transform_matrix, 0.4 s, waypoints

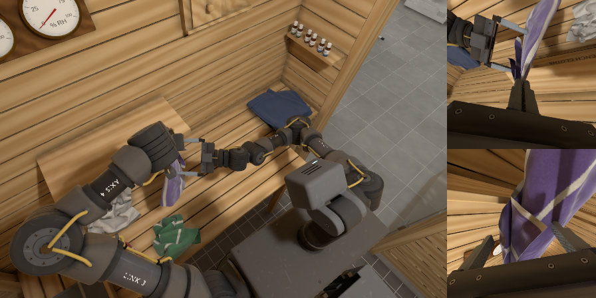R 525 121 380, 55 83 3, -71 48 -51, 108. L 504 159 515, 44 -23 -86, 46 89 0, 3. Base. Camera 51 262 1189, 44 -30 -85, -54 -84 2
right matrix: 0.440 -0.709 0.551 0.525 -0.264 0.485 0.834 0.121 -0.858 -0.513 0.026 0.380; gripper: 0.108
left matrix: -0.768 0.462 0.444 0.504 0.398 0.887 -0.234 0.159 -0.502 -0.002 -0.865 0.515; gripper: 0.003
base: 0.000 0.000 0.000

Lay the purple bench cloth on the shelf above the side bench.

right matrix: 0.442 -0.713 0.544 0.525 -0.261 0.478 0.839 0.120 -0.858 -0.513 0.026 0.382; gripper: 0.095
left matrix: -0.768 0.462 0.445 0.504 0.398 0.887 -0.234 0.158 -0.502 -0.002 -0.865 0.516; gripper: 0.006
base: 0.000 0.000 -0.001
